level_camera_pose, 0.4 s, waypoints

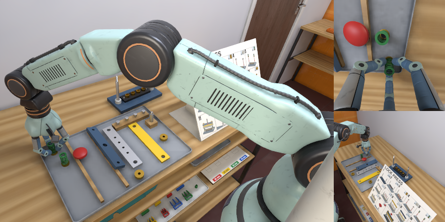R -317 581 477, 0 100 -1, -98 -1 -21, 16, tips 0 -16 146, 13 8 147, -14 8 147. Base. Camera 612, 6 64 77, 100 -9 0
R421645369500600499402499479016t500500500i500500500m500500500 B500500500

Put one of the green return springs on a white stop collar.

R424632375499600499402499479001t500504498i494496497m506497497
